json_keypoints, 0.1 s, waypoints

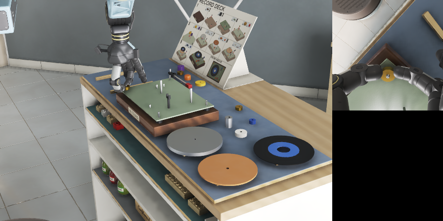R 507 72 75, 0 0 -100, 57 82 0, 17, tips 0 -21 157, 30 95 176, 0 20 161, -30 103 173. Base. Camera 289 -1662 795, 19 89 -42, 97 -22 -4
{"arm": {"points": [506.9, 72.2, 194.7, 496.6, 57.0, 74.7, 517.7, 87.1, 74.7], "thumb": [0.0, -20.5, 157.1], "index": [30.3, 94.7, 176.0], "middle": [0.0, 19.6, 160.7], "ring": [-30.3, 102.8, 173.5]}, "base": [0.0, 0.0, 0.000]}

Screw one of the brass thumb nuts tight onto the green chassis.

{"arm": {"points": [510.5, 68.8, 193.7, 505.1, 57.8, 73.7, 516.2, 79.6, 73.7], "thumb": [0.0, -20.6, 156.0], "index": [30.3, 94.4, 175.9], "middle": [0.0, 15.4, 158.9], "ring": [-30.3, 101.8, 174.5]}}
